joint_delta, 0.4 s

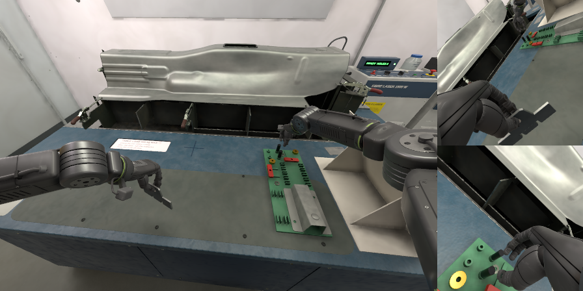R joints 95 33 -117 55 87 -40 35, 716 -292 867, -1 0 -100, 100 -9 -1, 24, tips 13 21 104, 20 58 105, 5 58 105, -8 34 55, -18 33 50. L joints 106 72 -107 137 67 -55 43, 425 185 936, 0 -1 -100, -87 50 0, 0, tips 12 -32 104, 19 -44 106, 5 -45 105, -8 -36 47, -18 -35 43. Torso joints 654. Base. Head 0 40. Camera 140 1 1334, 76 0 -65, 0 -100 0

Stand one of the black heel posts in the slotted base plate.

R489496499491489513509499t500500500m500500500r500500500l500500499 L501500500500502500499500t502484493i498510495m500507497r500500500l500500500 B500500500 E501500
